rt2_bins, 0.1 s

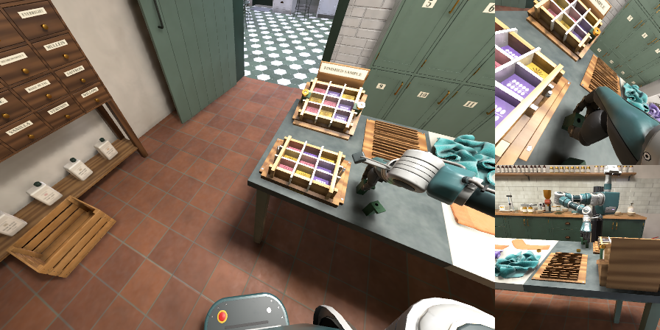R 418 -431 48, 0 0 -100, 85 -53 0, 12, tips 15 26 124, 18 63 126, 7 44 68, -10 40 61, -20 37 57. Base. Camera 127 -13 553, 63 -6 -78, -10 -99 0

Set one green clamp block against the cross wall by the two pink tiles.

0 128 128 128 128 128 128 255 128 128 128 128 128 128 128 128 128 128 128 128 128 128 128 128 128 128
